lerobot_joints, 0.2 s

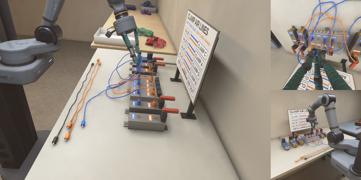R joints -41 39 13 104 -44 48 -34, 627 14 1010, 42 -33 -84, -56 64 -53, 17. Torso joints 685. Base. Camera 603 -795 1362, 3 84 -54, 100 2 10
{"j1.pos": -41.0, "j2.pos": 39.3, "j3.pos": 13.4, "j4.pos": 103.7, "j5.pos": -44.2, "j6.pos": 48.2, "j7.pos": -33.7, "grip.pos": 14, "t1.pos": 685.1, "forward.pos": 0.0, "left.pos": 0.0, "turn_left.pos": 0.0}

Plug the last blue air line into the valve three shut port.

{"j1.pos": -51.0, "j2.pos": 52.7, "j3.pos": 20.3, "j4.pos": 110.5, "j5.pos": -67.3, "j6.pos": 31.6, "j7.pos": -8.9, "grip.pos": 0, "t1.pos": 685.4, "forward.pos": 0.0, "left.pos": -0.1, "turn_left.pos": 0.0}
